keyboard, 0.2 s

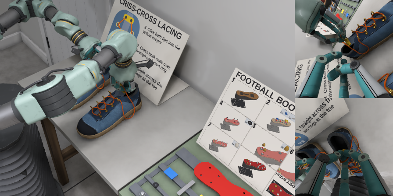R -80 867 948, -1 97 24, -32 22 -92, 1, tips 0 -9 148, 9 2 146, -3 6 144. L -136 848 1027, 70 44 -56, -71 48 -52, 21, tips 0 -28 102, 12 -6 146, -12 -7 147. Base. Camera 1000, 0 70 72, 100 0 0

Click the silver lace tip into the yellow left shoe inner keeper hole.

R> d1 r1 x1 thumb 0 1 -3 middle -2 -5 -1 L> x1 thumb 0 0 -1
